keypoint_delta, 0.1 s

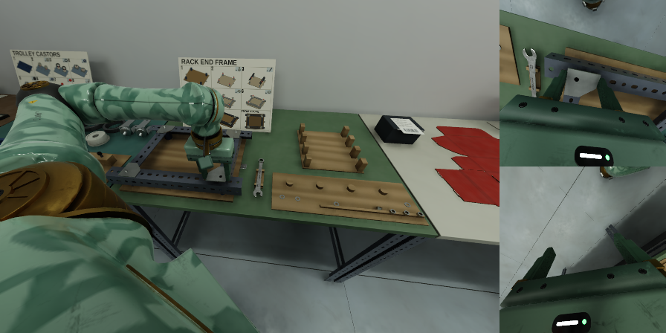R 487 241 -225, 1 100 0, -74 1 67, 110. L -97 363 318, 0 100 1, -99 0 11, 57. Base. Head 42 46. Camera 448, 0 72 70, 100 0 0

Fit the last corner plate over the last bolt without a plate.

R500500500 L500508500505501500495501501 B500500500 E499500
